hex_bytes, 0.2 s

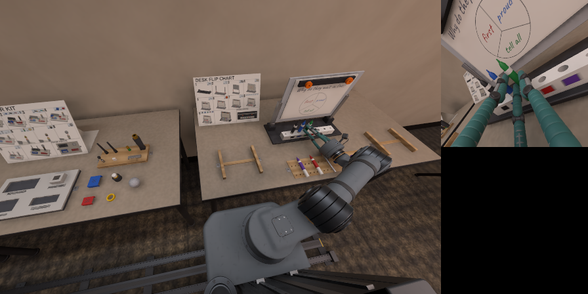R 523 649 637, -42 0 91, 91 0 42, 26. Base. Camera 734, 0 79 61, 100 0 0

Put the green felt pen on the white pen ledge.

7FF8058007FC8007F9B6E800800800
